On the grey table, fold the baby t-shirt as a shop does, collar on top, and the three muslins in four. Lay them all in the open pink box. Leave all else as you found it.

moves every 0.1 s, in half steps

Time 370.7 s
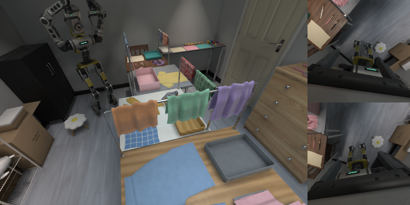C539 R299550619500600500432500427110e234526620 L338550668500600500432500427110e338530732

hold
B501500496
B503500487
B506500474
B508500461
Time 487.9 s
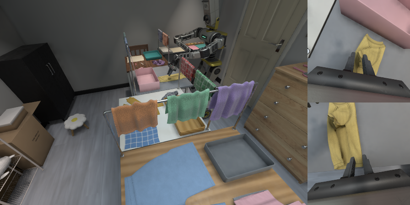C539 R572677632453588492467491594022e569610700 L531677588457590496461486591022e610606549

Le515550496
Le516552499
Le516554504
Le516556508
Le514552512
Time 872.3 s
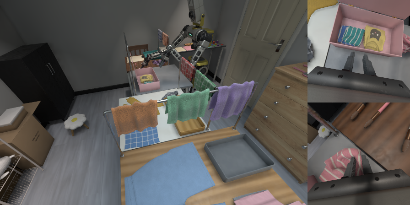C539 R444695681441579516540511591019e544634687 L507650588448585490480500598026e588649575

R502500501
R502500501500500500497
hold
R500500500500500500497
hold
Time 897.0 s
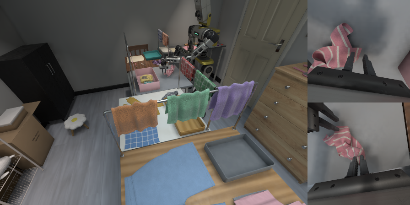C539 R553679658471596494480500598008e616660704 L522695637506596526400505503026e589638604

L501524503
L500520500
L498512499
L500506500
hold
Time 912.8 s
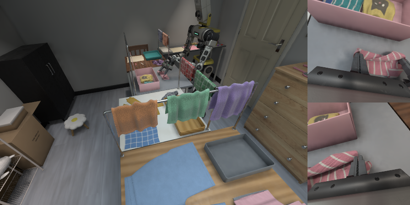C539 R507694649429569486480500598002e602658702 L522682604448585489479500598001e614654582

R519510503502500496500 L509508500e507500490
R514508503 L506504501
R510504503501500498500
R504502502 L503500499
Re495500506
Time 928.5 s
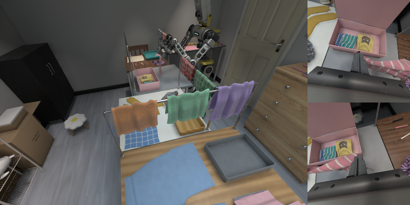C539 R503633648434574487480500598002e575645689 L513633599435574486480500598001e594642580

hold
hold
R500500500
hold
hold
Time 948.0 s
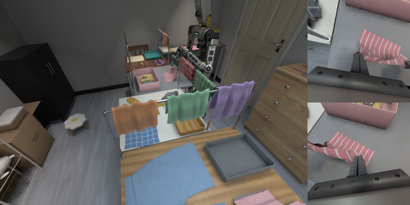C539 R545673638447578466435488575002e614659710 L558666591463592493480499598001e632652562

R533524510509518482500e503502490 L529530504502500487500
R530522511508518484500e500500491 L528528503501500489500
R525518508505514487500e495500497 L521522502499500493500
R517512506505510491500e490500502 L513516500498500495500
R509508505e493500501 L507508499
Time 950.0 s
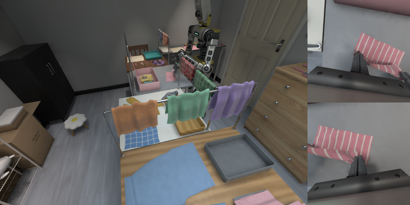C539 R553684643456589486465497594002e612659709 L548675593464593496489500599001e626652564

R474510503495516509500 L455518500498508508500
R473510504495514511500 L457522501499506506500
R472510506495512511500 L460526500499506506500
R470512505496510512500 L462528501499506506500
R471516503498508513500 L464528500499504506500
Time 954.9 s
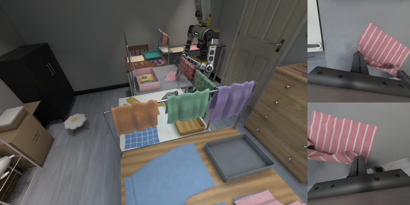C539 R569689638464593496489500599002e605658708 L555678592469595502506500600001e632650559

R486500506500506509500 L453498517501510507500
R487502507500506509500 L453504517501508507500
R487502507500508509500 L456512516499508506500
R486502506502508510500 L457516514499508506500
R486504506500506509500 L457518514502506505500
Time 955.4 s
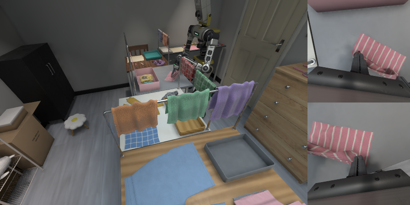C539 R565690640456590499496499600002e605658709 L543680596464593505514501599001e623650562

R484504505500506509500 L459522515502506505500
R485504508500508509500 L461524514500506504500
R487504504501506507500 L464526513500506504500
R488506505501504507500 L470524511500506504500
R489506504500504504500 L476522508500504504500
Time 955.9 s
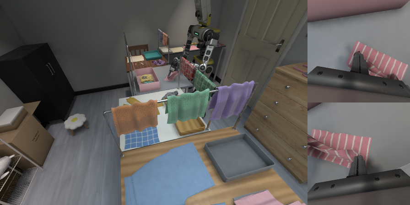C539 R561691641449586501501500600002e605658710 L532686600461592507520500598001e618651566

R494504504 L482516504501502503500
R496502503499502502500 L489510504
L495504502
hold
hold
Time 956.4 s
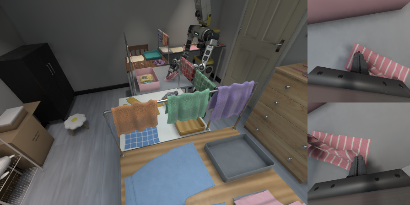C539 R560691642448585501503500600002e605658710 L530689601460591508521500598001e616651567

R497498501502500501500 L496500498500502500500
R494498504502502505500 L491502500
R488496505500504509500 L484502501499504497500
R483496507501506512500 L480502503497506496500
R482498509503506513500 L478504504497506496500
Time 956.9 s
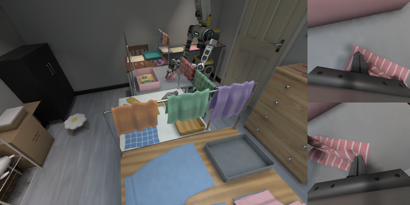C539 R556691643442581504506500600002e605658710 L526690602462592509524500597001e613650568

R483500507501506512500 L478508504497508496500
R482504509501508512500 L477512506498508495500
R481508511503510513500 L478514507498508495500
R490512506503508508500 L486516506497508496500
R499516502501506503500 L492516503499506497500
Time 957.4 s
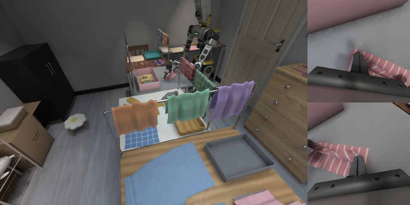C539 R552693645435575509513500599002e604658710 L521693604467594510531500595001e606648571

R504518500502504501500 L498514499499504497500
R505514498 L501510498
R505508498500502500500 L499506497498502499500
L499502497
hold
hold
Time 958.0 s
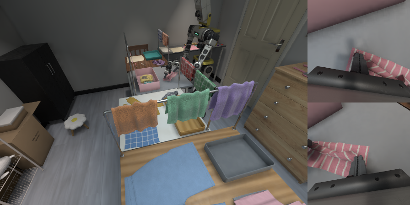C539 R553695644434575510515500599002e606658709 L521695604469595511533500594001e605647572

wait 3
R501498503501500498500 L499494497499498502500
R501494503501498498500 L502486496
R499488502500496496500 L503476495499496502500
R500482500500496496500e488498505 L504466496501494503500
R497476501500494496500 L507454495502490505500
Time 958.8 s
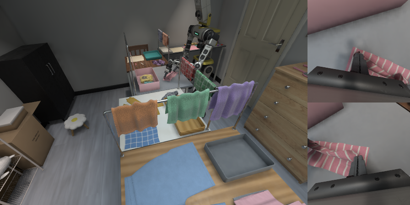C539 R553693644436576508513500599002e604658710 L522690603468594510530500595001e606647571

R496470503501490494500 L512446495502488505500
R496464504500490496500 L515442496501488507500
R494462504499490497500 L516442495501488507500
R491458504501488498500 L520444492501486507500
R487454507500486500500 L524444492501486507500
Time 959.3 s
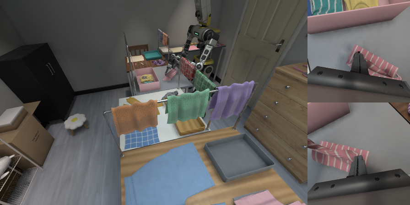C539 R551682645438578501502500600002e601657712 L526675602460591507519500598001e609648568

R484454510500486500500 L528446494500486509500
R483452512502486501500e470490516 L530446495500484509500
R481450511502484501500 L530448495502484510500
R482452509501484498500 L530448495502484510500
R481452506500484500500 L531448496500484509500
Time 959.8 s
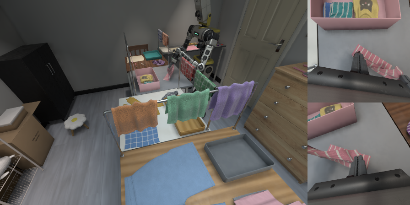C539 R547669648439579493488500599002e593654717 L534660601451587502504500600001e613649567

R480452503499484502500 L530450497500484509500
R480454503499484502500 L530450499500484509500
R480454503501482503500 L532450498498484508500
R479456501500482504500 L533452501498486508500
R478456500499482506500 L532454503500486509500e485490495
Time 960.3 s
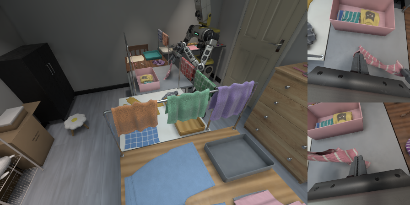C539 R541656648439577482471500596002e586651719 L543646601444583494489500599001e613650569

R480462499499484506500 L528458503500486509500e464454439
R483470498497486505500 L524468501497488505500e449422405
R487480498498490504500 L517482497499492502500e459428426
R494488499 L512490499500496500500e477454457
R497494501500498500500 L504496500500498500500e489478481
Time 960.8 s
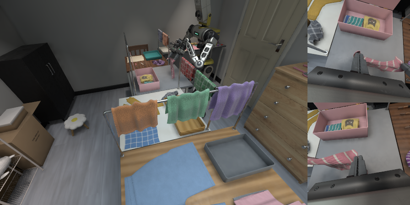C539 R537649648438574474461500592002e582648721 L549638601441580488480500598001e603635553

Le496492494
hold
L501500498
hold
hold
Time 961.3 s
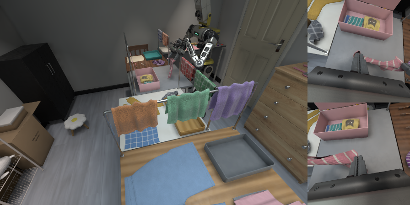C539 R537648648438574473460500592002e582648721 L549638601441580488479500598001e603634552

L500500500
hold
hold
hold
hold
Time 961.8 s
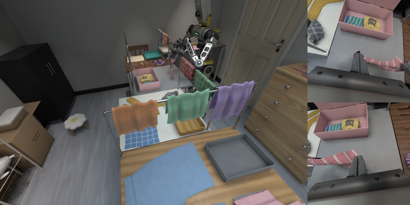C539 R537648648438574474460500592002e582648721 L549638601441580488479500598001e603635552

hold
hold
hold
hold
hold
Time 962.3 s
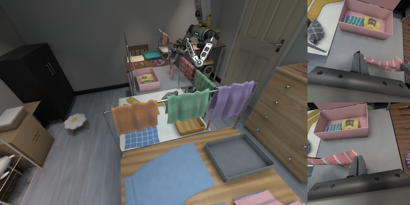C539 R537648648438574474460500592002e582648721 L549638601441580488479500598001e603635552

hold
hold
hold
hold
hold
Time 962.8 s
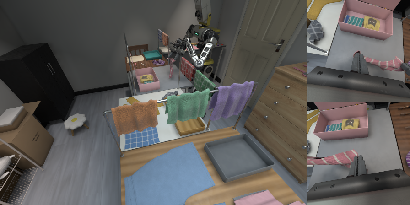C539 R537648648438574474460500592002e582648721 L549638601441580488479500598001e603635552

hold
hold
hold
hold
hold
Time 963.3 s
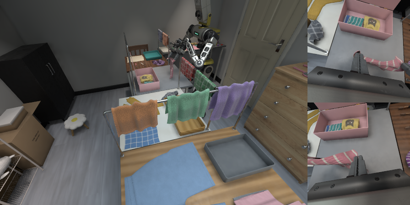C539 R537648648438574474460500592002e582648721 L549638601441580488479500598001e603635552

hold
hold
hold
hold
hold
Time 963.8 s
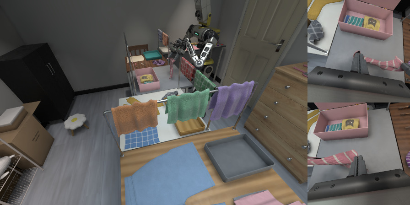C539 R537648648438574474460500592002e582648721 L549638601441580488479500598001e603635552

hold
hold
hold
hold
hold
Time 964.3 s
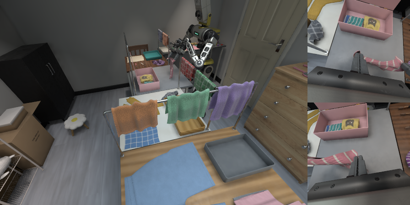C539 R537648648438574474460500592002e582648721 L549638601441580488479500598001e603635552

hold
hold
hold
hold
hold
hold
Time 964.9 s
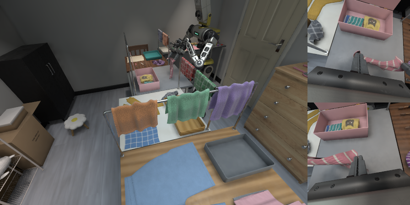C539 R537648648438574474460500592002e582648721 L549638601441580488479500598001e603635552

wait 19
B498500500
B488500500
B473500500
B459500500
B453500500
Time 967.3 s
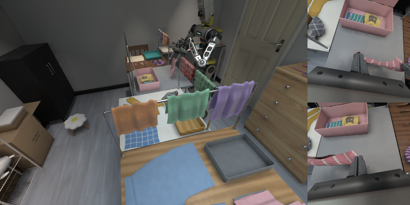C539 R547649650439574474460500592002e592648724 L559638603441580488479500598001e613635554

B456500500
B467500499
B484500499
hold
hold
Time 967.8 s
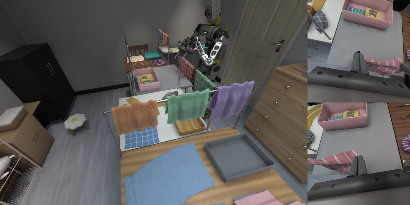C539 R562648653438574474460500592002e607648727 L574638607441579488480500598001e628635557

hold
hold
hold
hold
L500500500
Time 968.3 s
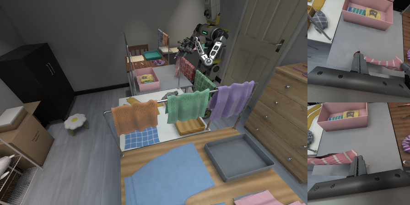C539 R561649653438574474460500592002e606648727 L573638606441580488480500598001e627635557

hold
hold
hold
R500500500
hold
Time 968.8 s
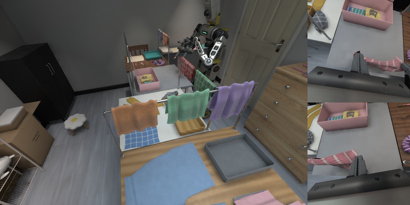C539 R561648653438574474460500592002e606648727 L573638606441580488480500598001e627635557

hold
hold
hold
hold
hold
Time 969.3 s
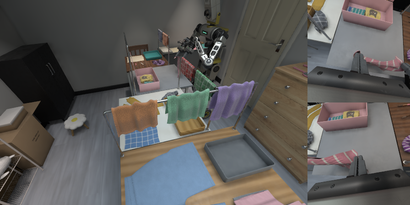C539 R561648653438574474460500592002e606648727 L573638606441580488480500598001e627635557

hold
hold
hold
hold
hold
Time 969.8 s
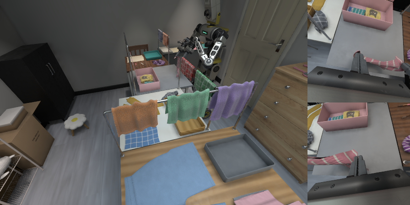C539 R561648653438574474460500592002e606648727 L573638606441580488480500598001e627635557

hold
hold
hold
hold
hold
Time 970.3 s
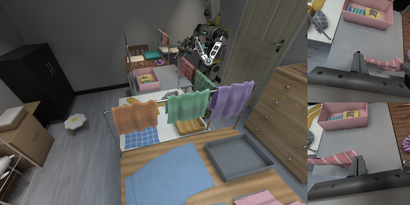C539 R561648653438574474460500592002e606648727 L573638606441580488480500598001e627635557

hold
hold
hold
hold
hold
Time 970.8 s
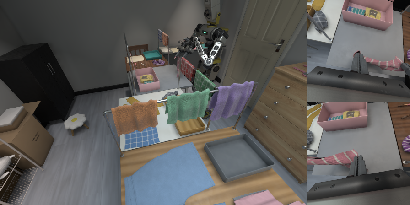C539 R561648653438574474460500592002e606648727 L573638606441580488480500598001e627635557

hold
hold
hold
hold
hold
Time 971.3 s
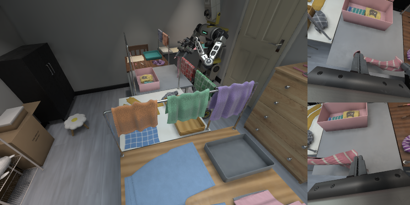C539 R561648653438574474460500592002e606648727 L573638606441580488480500598001e627635557

hold
hold
hold
hold
hold
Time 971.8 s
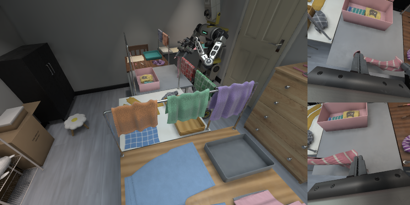C539 R561648653438574474460500592002e606648727 L573638606441580488480500598001e627635557

hold
hold
hold
hold
L500504500502498501500
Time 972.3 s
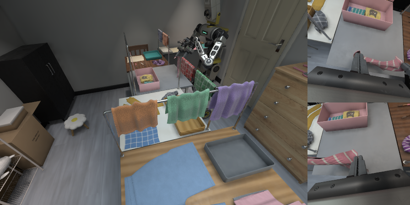C539 R561648653438574474460500592002e606648727 L573638606441580488480500598001e627635557

L500508500503496499500
R501502503 L500516500504492500500
R500502504 L499520502508488502500
R499504506 L501522503513486502500
R499504511 L499520506513484502500
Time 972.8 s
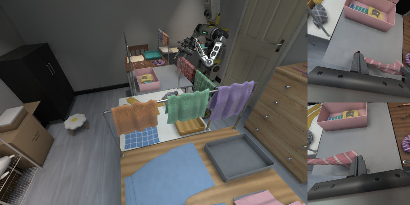C539 R561649654438574474461500592002e607648728 L573642607441580488471493596001e631638558

R496506521 L496514516514480503500
R491506531500502500500 L492510529516478504500
R489508539500504500500 L489506539513482502500
R487510543500504500500 L485506544511486501500
R483516543500506500500 L478506543506492501500
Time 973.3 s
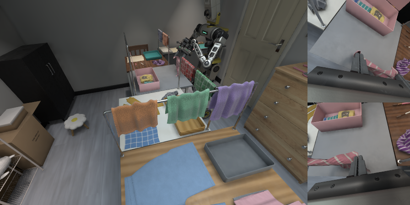C539 R558651664438574475463500593002e611646739 L570646616441580488455480587001e627643570

R479518537500506500500 L473506536
R475520528500506500500 L467506526
R472522520500506500500 L464508518
R470522510501506498500 L461510507498502499500
R472518502501506498500 L460510500496506498500e484486496
